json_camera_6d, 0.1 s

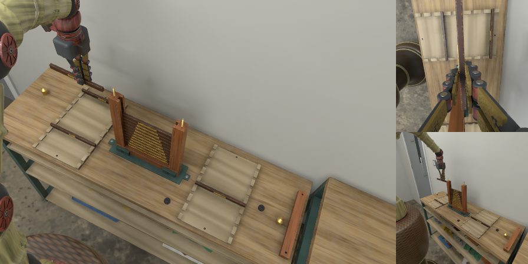R -370 -174 1029, -11 54 83, 42 -74 53, 10. Base. Camera 1103, 12 -55 -83
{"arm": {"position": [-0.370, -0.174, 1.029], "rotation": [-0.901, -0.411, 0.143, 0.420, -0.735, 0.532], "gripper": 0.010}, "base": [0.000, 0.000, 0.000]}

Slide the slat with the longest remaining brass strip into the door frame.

{"arm": {"position": [-0.344, -0.192, 0.980], "rotation": [-0.901, -0.409, 0.146, 0.419, -0.732, 0.538], "gripper": 0.000}, "base": [0.000, 0.000, 0.000]}
